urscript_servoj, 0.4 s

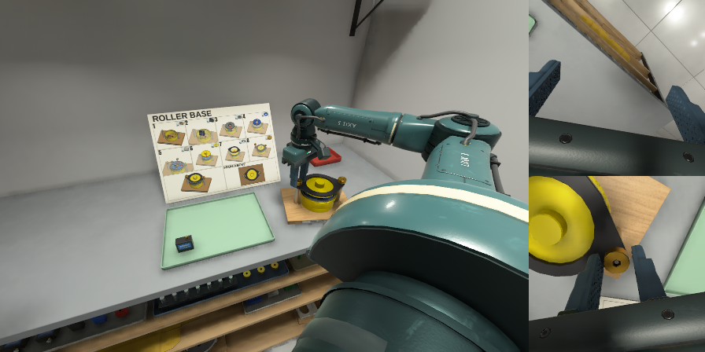R joints 57 92 -58 98 -89 88 -168, 364 -525 113, 0 0 -100, 10 100 0, 31. L joints 104 25 -70 89 -77 115 -111, 442 99 324, 0 0 -100, 0 100 0, 110. Torso joints 350. Base. Head -48 35. Camera 88 -65 495, 55 -61 -57, -74 -67 0
servoj([0.9862, 1.5970, -1.0123, 1.7054, -1.5604, 1.5390, -2.9329]) # right
rq_move(183) # right
servoj([1.8116, 0.4393, -1.2290, 1.5573, -1.3367, 2.0084, -1.9332]) # left
rq_move(0) # left
set_torso([0.350])
set_base([0.000, 0.000, 0.0000])
set_head([-0.8354, 0.6091])

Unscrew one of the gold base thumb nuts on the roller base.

servoj([0.9830, 1.5955, -1.0113, 1.7042, -1.5617, 1.5380, -2.8303]) # right
set_base([0.000, 0.000, -0.0002])
